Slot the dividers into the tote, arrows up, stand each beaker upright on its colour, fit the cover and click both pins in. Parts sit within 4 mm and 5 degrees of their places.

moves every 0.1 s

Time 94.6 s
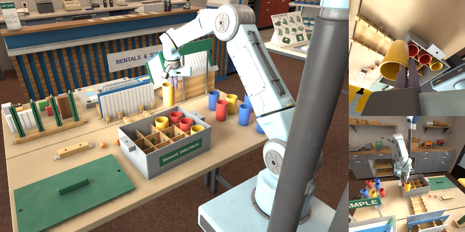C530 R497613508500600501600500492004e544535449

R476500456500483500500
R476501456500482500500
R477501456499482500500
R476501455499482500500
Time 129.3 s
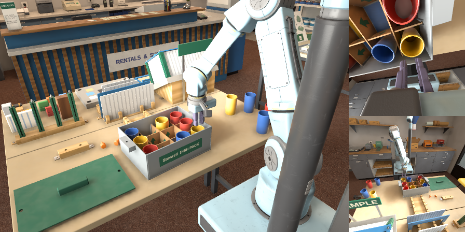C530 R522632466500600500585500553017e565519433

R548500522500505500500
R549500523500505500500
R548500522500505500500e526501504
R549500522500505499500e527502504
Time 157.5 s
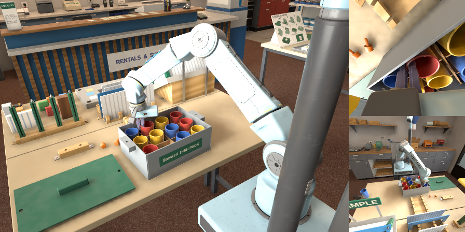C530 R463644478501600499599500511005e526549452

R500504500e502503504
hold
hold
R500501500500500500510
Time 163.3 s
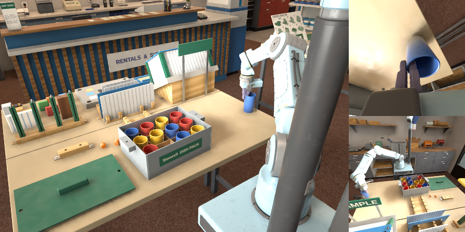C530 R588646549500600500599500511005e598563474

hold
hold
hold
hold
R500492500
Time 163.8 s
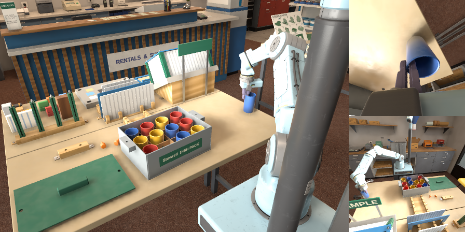C530 R588646549500600500599500511005e598563474

R500482500
R499467499
R496457496
R486458487
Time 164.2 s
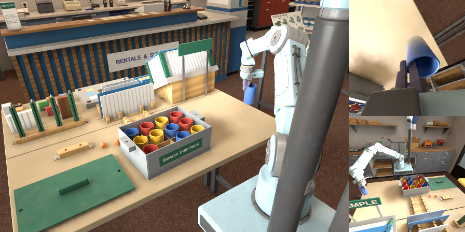C530 R587634548500600500599500511005e597556471

R475463476e494466479
R468469470
R466474467
R463477466
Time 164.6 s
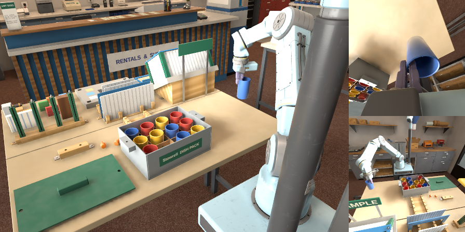C530 R574620536500600500599500511005e593541461

R464479465
R462485464
R461493464
R460497463e487483480
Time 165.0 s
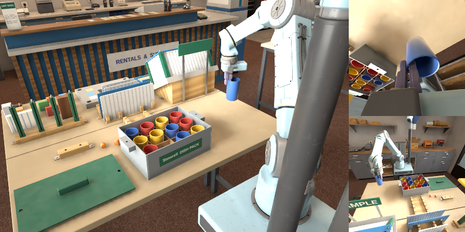C530 R556613517500600500599500511005e586530450

R461499463
R461500463
R460501463
R460501463
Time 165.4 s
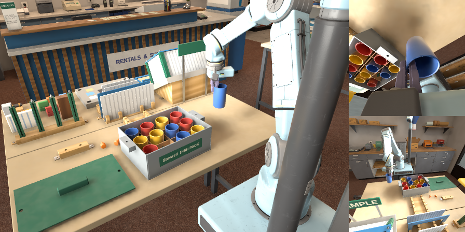C530 R538613500500600500599500511005e579523442

R461500463
R461500463500500500500
R461500463e484493488
R460500464e484495490
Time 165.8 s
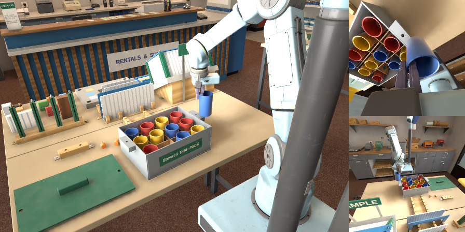C530 R521614484500600500599500511005e571519435

R460500463e482496490
R459501462e481497491
R460501463e480498492
R461500464e480499493
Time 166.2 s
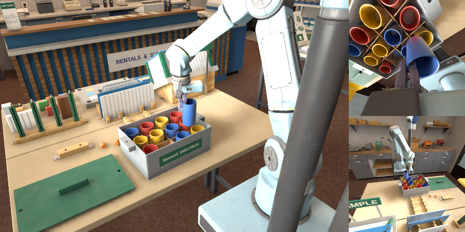C530 R504614467500600500599500511005e563518431

R461500463e479500494
R461500463e478502495
R463500466e479503495
R472500474e483503497
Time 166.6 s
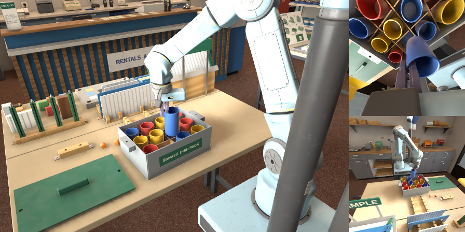C530 R488614451500600500599500511005e553519428

R482500484
R492500493
R498500498
hold
hold
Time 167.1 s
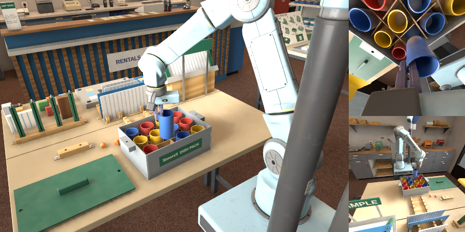C530 R485614448500600500599500511005e550519428

R500506500
R499513500
R499523500
R500531500
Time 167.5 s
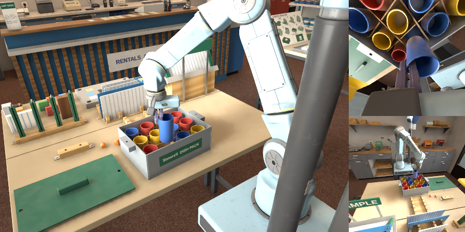C530 R484620448500600500599500511005e548521430

R500535500
R499535500
R500534500
R500531500
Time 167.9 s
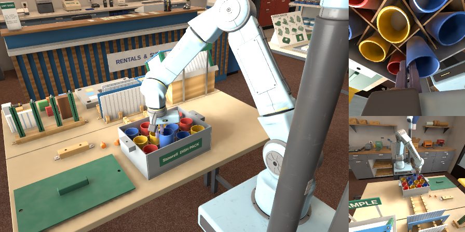C530 R484636448500600499599500511005e541527436

R500524499e490513512
R500516500e494509509
R501510500
R500506500
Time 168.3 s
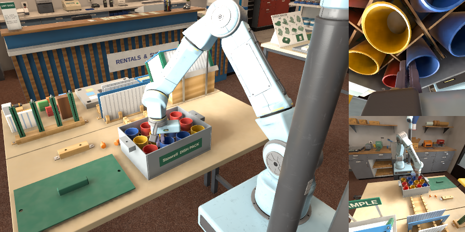C530 R484644448500600499599500511005e537531440

R500503500
hold
hold
R500500500500500500510
R500500500500500499508
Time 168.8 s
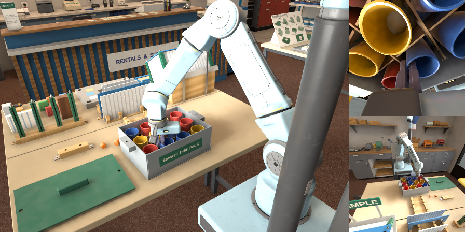C530 R484645448500600499599500511006e537532440

hold
hold
hold
hold
R500495500
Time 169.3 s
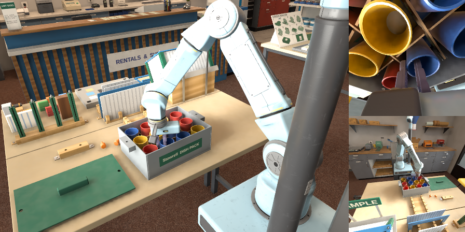C530 R484645448501600499599499511014e536532440

R499487500
R499477499
R500471499
R500475500
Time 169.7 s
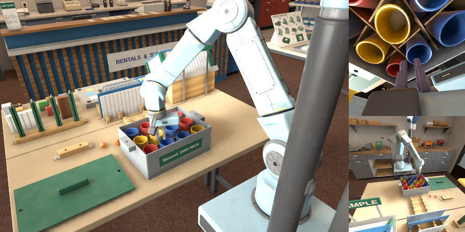C530 R484634448501600500599499511014e541528436

R500483500499500500500
R500492500
hold
hold
B500501500
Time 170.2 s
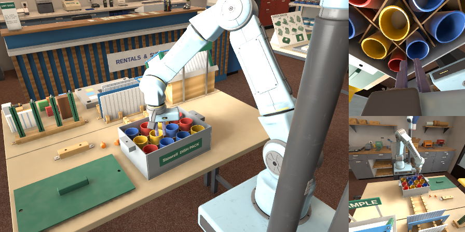C530 R484631448501600499599499511014e543526435

B500507500
B500519500
B500532500
B499544500
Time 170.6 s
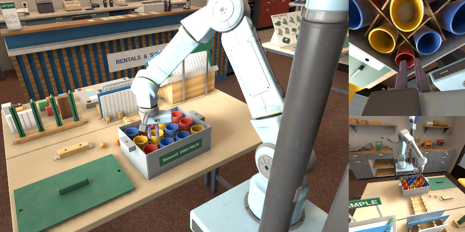C530 R476631443501600499599500511014e537526431

B499552500
B500558500
B499559501
B499559501
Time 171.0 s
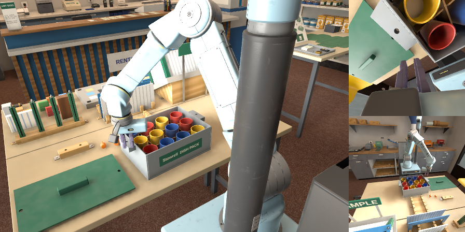C530 R454631429501600499599499511014e516526418

B500555500
B500548500
B499538500
B499526500
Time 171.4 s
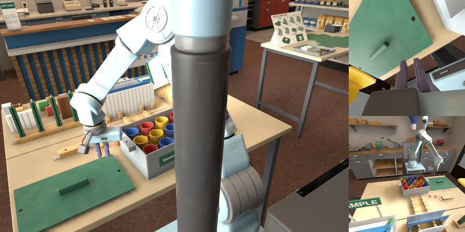C530 R437631418501600499599499511014e498526406

B500513500
hold
hold
hold
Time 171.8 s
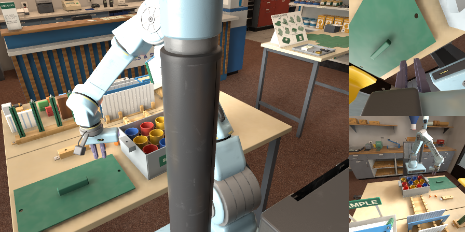C530 R436631417501600499599499511014e495526405

hold
hold
R500500500500500500503
R498500500500503500500
R495500500500507500508
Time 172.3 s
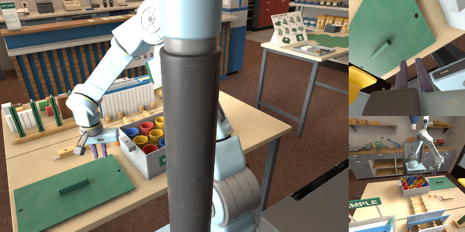C530 R436631417501600499600499509017e495526404

R492500500500512500500
R489501499501516500507
R487502499501518500500
R485503499500519500504
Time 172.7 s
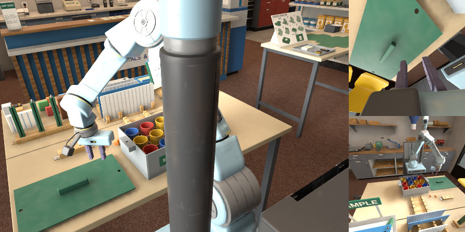C530 R431632417501600499599499487031e491527403

R485504500500519500500
R485506500501519500500
R485509499501519500500
R484512499500519500500
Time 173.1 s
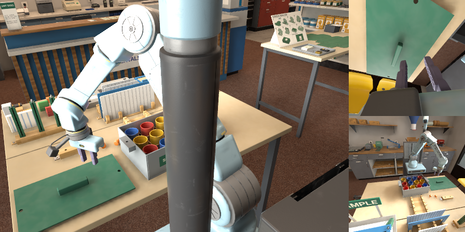C530 R424635416501600499591499458034e484530402

R483514499500518500500
R482515500501519501503
R481516499501519501500
R482516499501519500500e481514501
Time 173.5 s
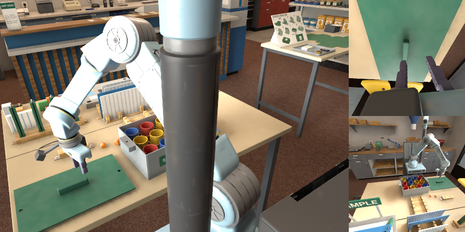C530 R417641416500600500575500434037e475535401

R483516499500518500500e482515501
R484515499500517500500e482513498
R488511500500513500500
R492507500500509500500
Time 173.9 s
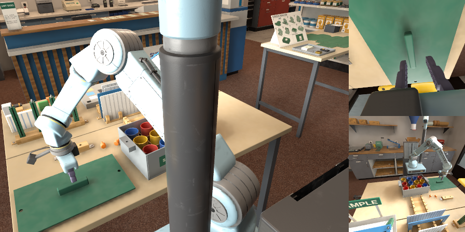C530 R410647415501600500558499419037e467540400

R496503500
hold
R500500500
hold
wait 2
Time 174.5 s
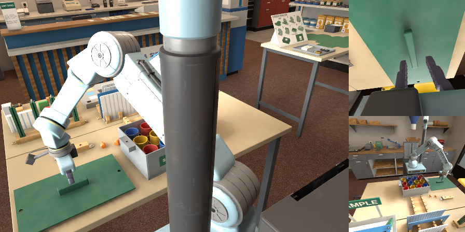C530 R409648415501600500553499416037e466541400

R501500500
hold
hold
R500499501
hold
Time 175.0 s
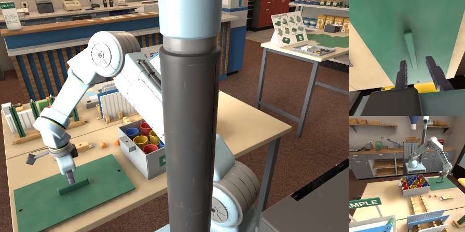C530 R409648416501600500554499416037e466541400

R500500500
R500504499
R501511500
R501518500501499501500
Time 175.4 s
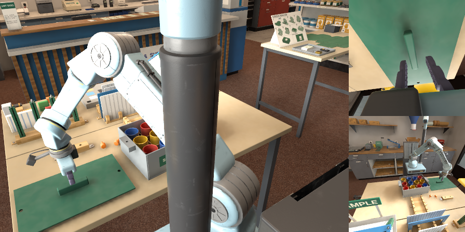C530 R409650416501600500554499416037e466542400

R500523500
R501521499
R501517498
R501510497
